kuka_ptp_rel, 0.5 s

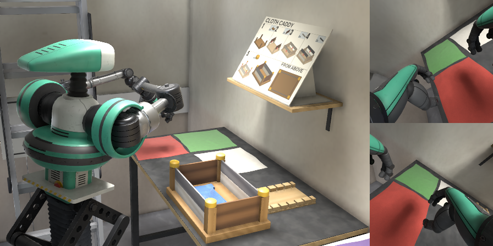R joints 105 -3 -100 65 -117 84 -76, 605 88 972, 7 9 -99, 86 -52 2, 44, tips 15 17 124, 24 76 126, 6 76 125, -10 40 66, -22 39 60. L joints 88 38 -70 56 92 -63 -15, 686 231 970, -6 -10 -99, -86 51 0, 44, tips 15 -17 124, 24 -76 125, 7 -77 125, -10 -40 66, -21 -39 60. Torso joints 241. Base. Camera -912 -1161 1660, 76 56 -34, 60 -80 2

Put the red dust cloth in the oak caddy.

R: PTP_REL {A1 -11.14, A2 0.50, A3 5.76, A4 -0.37, A5 -12.70, A6 1.03, A7 0.00}
R: GRIP(44.0)
L: PTP_REL {A1 -4.91, A2 -1.09, A3 -0.47, A4 -1.80, A5 0.28, A6 4.92, A7 -3.12}
L: GRIP(44.2)
